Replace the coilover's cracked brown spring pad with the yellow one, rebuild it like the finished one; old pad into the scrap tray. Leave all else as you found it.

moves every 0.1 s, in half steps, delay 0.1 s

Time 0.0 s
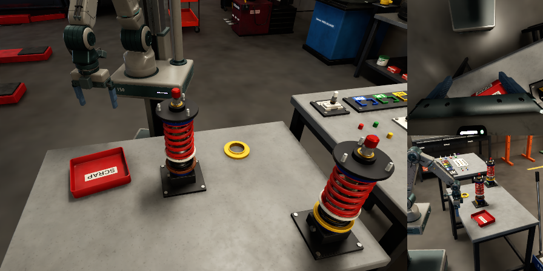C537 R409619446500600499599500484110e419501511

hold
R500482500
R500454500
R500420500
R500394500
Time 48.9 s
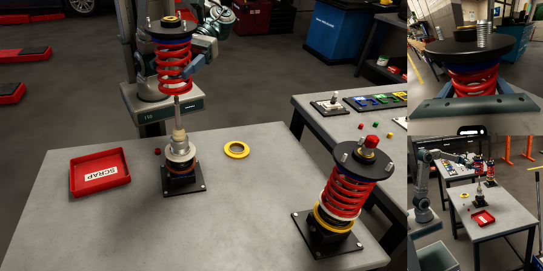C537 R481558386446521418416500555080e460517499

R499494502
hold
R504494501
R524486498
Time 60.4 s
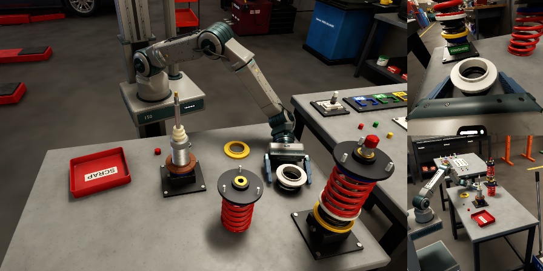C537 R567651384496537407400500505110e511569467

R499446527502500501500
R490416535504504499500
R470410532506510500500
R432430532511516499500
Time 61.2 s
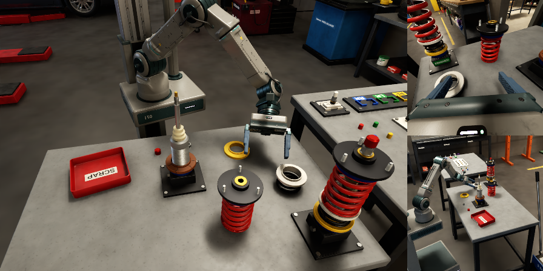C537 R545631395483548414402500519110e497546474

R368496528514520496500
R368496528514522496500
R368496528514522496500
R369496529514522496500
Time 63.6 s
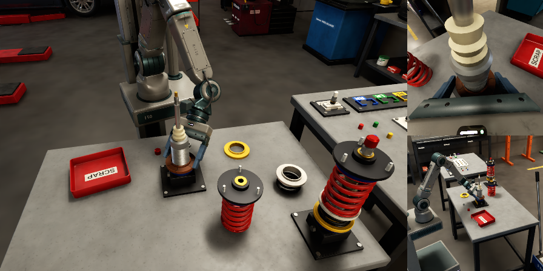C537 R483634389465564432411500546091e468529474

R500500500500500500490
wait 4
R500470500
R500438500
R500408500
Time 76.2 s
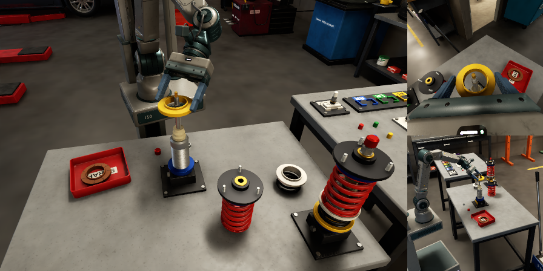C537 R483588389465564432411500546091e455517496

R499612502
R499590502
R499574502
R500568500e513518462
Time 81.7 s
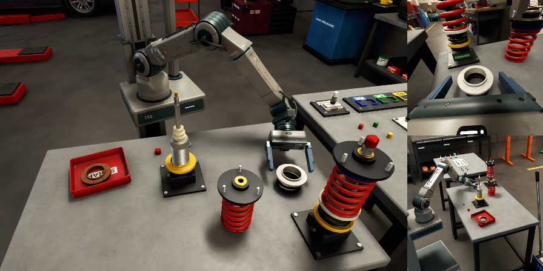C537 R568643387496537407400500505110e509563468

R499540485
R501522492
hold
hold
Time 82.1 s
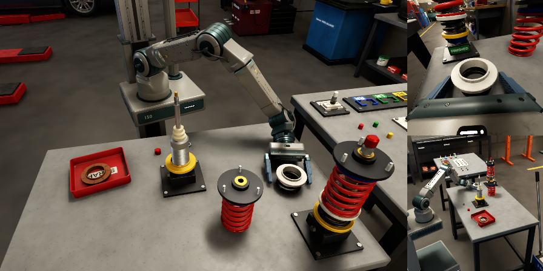C537 R567651383496537407400500504110e510570465

R499500502500500500460
R499500502500500500460
R500500500500500500460
R500500500500500500490
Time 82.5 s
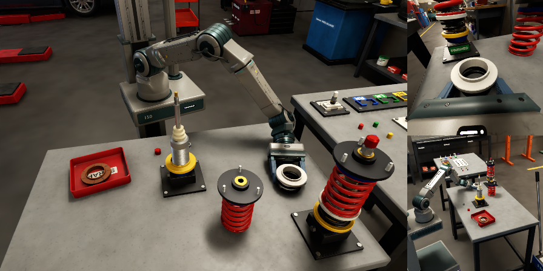C537 R567651383496537407400500504075e510570465

R500500500500500500490
R500500500500500500490
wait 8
R500480500
R500458500
R500426500
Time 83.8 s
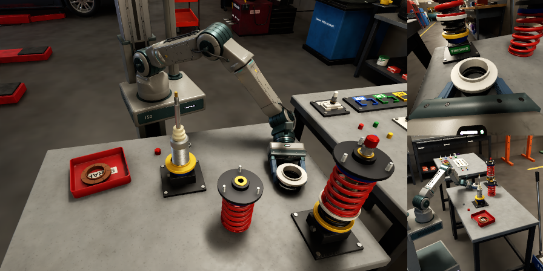C537 R568649383496537407400500504075e510569465

R500406500
R500398500
R500402500e468450512
R500424500
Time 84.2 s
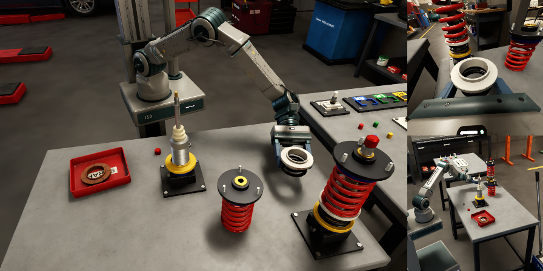C537 R568631384496537407400500504075e506559468

R498446499
R500470500
hold
hold
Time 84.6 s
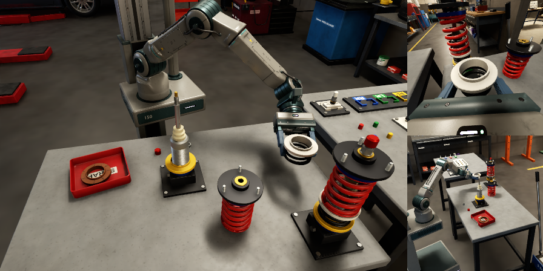C537 R568621384496537407400500504075e502553470

hold
R478478501500504500500
R453456503500508500500
R425428504500512500500
R411416505500514500500
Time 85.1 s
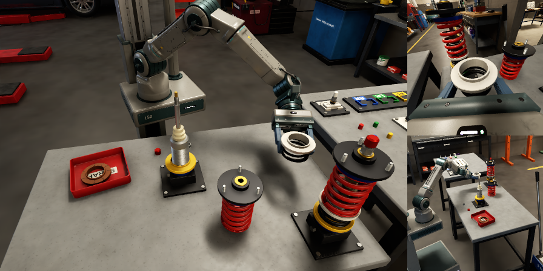C537 R564617384494537407400500507075e499549471

R403408507500516500500
R400406508500516500500
R401406506500516500500
R401406506500518500500
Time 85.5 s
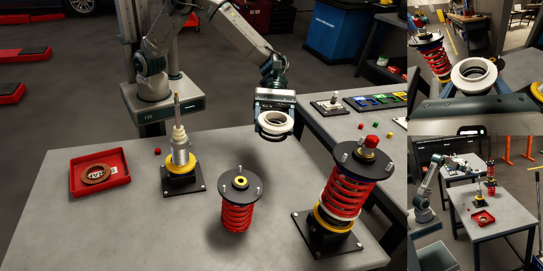C537 R545599385485538409401500517075e486535478

R399408505500518500500
R396410507500518500500
R392416507500516500500
R387426508500518500500
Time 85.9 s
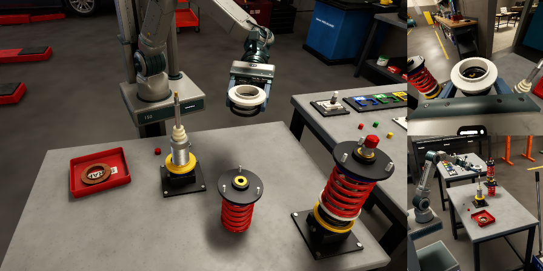C537 R524581386474538411404500528075e473525487

R378442509500518500500
R375458508499518502500
R374490509499516502500
R385526509500514500500
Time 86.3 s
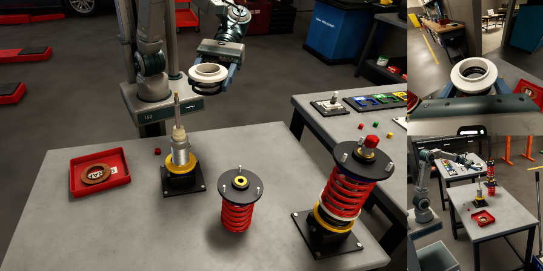C537 R500568388463538415408500539075e461518497

R424574506500510500500
R463608502
R494630500
R499630502e533524435
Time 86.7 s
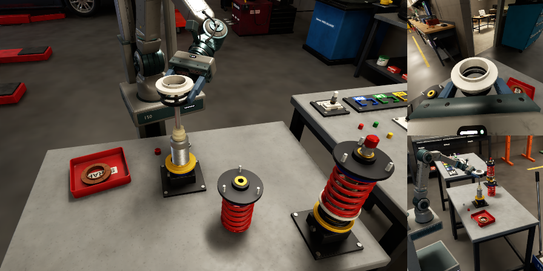C537 R483581389457537418411500546075e458517497

R501616503e530528436
R502600501
R502580501
R500568500
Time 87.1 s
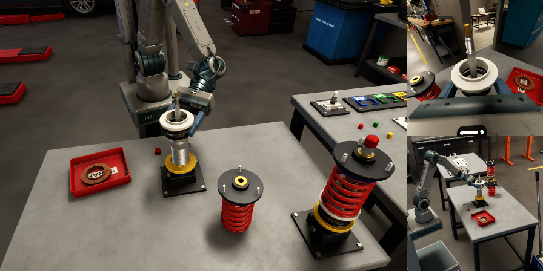C537 R483605389457537418411500546075e465523485

R500562500
R499562502
R499562502
R500558500
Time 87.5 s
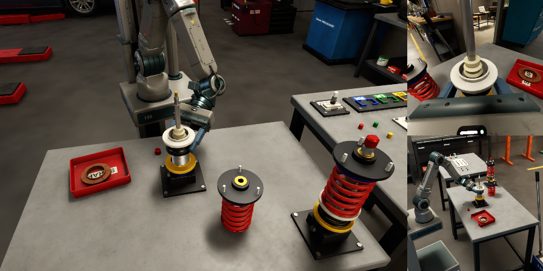C537 R483619389457537418411500546075e470528477

R500546500
R499532502
R499516502
hold
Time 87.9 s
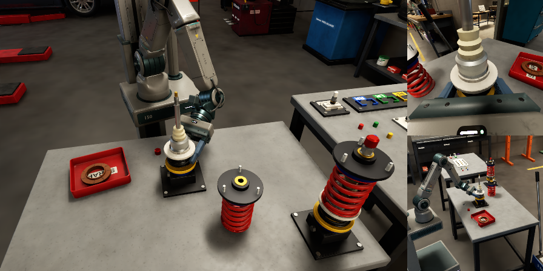C537 R483629389457537418411500546075e474533471

hold
R499504497
R499502496
hold
R503502497
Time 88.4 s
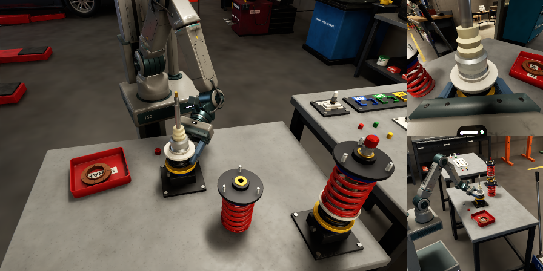C537 R483629389457537417411500546075e474533471

R504502501
R505502504
R502500505
R498500506
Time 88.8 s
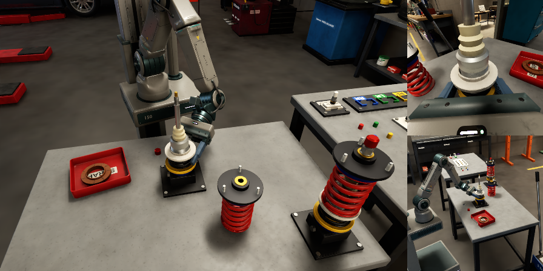C537 R483630389457537418411500546075e475533471

R494500504
R493498502
R492498499
R492498497
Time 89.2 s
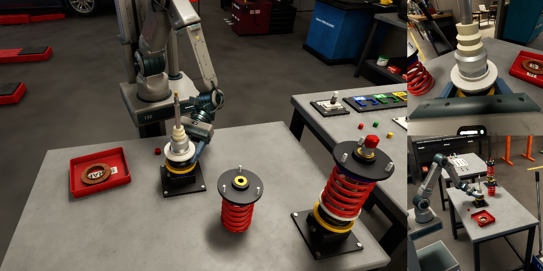C537 R483630389458538418411500546075e474533471

R494498494
R498498495
hold
R499498502
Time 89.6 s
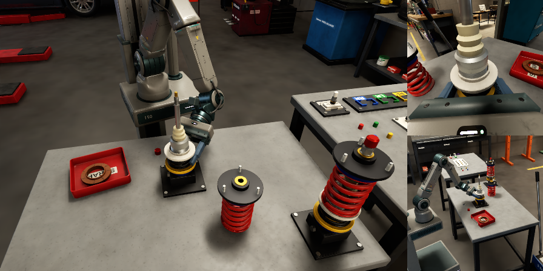C537 R483630389458538418411500546075e474533471

hold
hold
hold
hold
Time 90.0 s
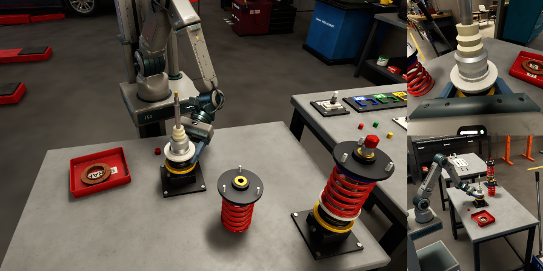C537 R483630389457538418411500546075e474533471

R499500497
R499502497
R497506497500500500535
hold
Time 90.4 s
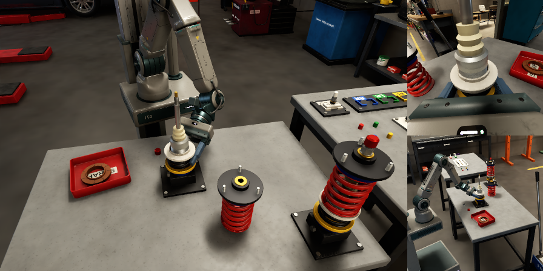C537 R483630389457538418411500546075e474534471

R498504499
R502502501
hold
hold
hold
